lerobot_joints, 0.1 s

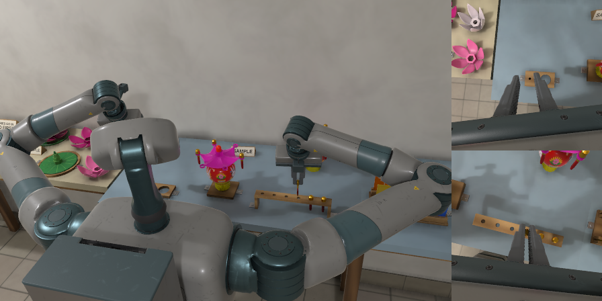R joints 87 51 -74 129 -105 94 70, 564 -227 134, 39 4 -92, 10 -100 0, 8. L joints 94 59 -69 125 -98 103 72, 567 329 221, 41 7 -91, 18 -98 0, 30. Torso joints 573. Base. Camera -435 -322 928, 79 26 -56, 26 -96 -8
{"right_j1.pos": 87.1, "right_j2.pos": 51.0, "right_j3.pos": -74.2, "right_j4.pos": 129.3, "right_j5.pos": -104.9, "right_j6.pos": 94.3, "right_j7.pos": 70.2, "right_grip.pos": 6, "left_j1.pos": 94.3, "left_j2.pos": 59.4, "left_j3.pos": -68.6, "left_j4.pos": 124.9, "left_j5.pos": -98.4, "left_j6.pos": 102.6, "left_j7.pos": 72.3, "left_grip.pos": 23, "t1.pos": 573.3, "forward.pos": 0.0, "left.pos": 0.0, "turn_left.pos": 0.0}

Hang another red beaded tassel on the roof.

{"right_j1.pos": 93.4, "right_j2.pos": 46.1, "right_j3.pos": -71.9, "right_j4.pos": 126.5, "right_j5.pos": -97.9, "right_j6.pos": 97.7, "right_j7.pos": 69.7, "right_grip.pos": 5, "left_j1.pos": 94.2, "left_j2.pos": 59.4, "left_j3.pos": -68.6, "left_j4.pos": 125.0, "left_j5.pos": -98.5, "left_j6.pos": 102.5, "left_j7.pos": 72.3, "left_grip.pos": 23, "t1.pos": 573.9, "forward.pos": 0.0, "left.pos": 0.1, "turn_left.pos": 0.0}
